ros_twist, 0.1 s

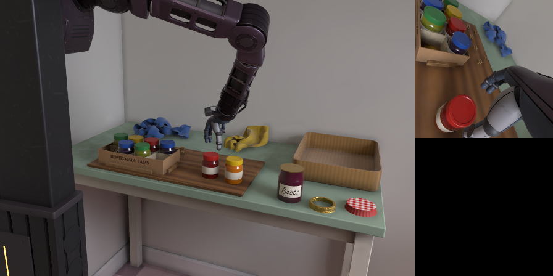R 395 -320 923, 0 1 -100, 78 62 1, 65, tips 12 1 105, 20 78 105, 6 78 105, -8 34 55, -18 33 50. Base. Camera -751 -594 1315, 92 24 -30, 26 -97 3

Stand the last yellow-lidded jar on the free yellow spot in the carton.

twist: {linear: {x: -0.055, y: -0.203, z: -0.029}, angular: {x: 0.00, y: 0.00, z: 0.00}}
gripper: {position: 0.065}
thumb: {thumb_x: 0.000, thumb_y: 0.000, thumb_z: 0.000}
index: {index_x: 0.000, index_y: 0.000, index_z: 0.000}
middle: {middle_x: 0.000, middle_y: 0.000, middle_z: 0.000}
ring: {ring_x: 0.000, ring_y: 0.000, ring_z: 0.000}
little: {little_x: 0.000, little_y: 0.000, little_z: 0.000}
cmd_vel: {linear: {x: 0.000, y: 0.000}, angular: {z: 0.00}}
